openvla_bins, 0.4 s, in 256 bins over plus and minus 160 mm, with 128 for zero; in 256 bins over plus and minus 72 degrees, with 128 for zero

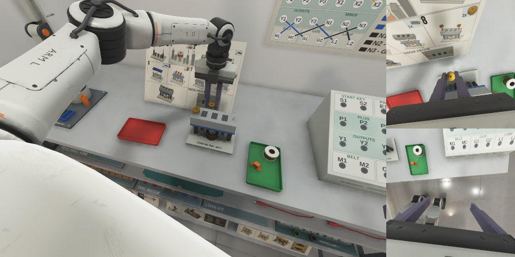R 370 155 233, 0 65 76, 87 37 -32, 128. L 73 -95 651, 0 66 75, 95 24 -21, 25. Base. Head 29 49. Camera 532, 0 -65 -76

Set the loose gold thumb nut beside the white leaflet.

128 128 128 128 128 128 255 123 152 169 128 167 173 0 128 128 128 128 128
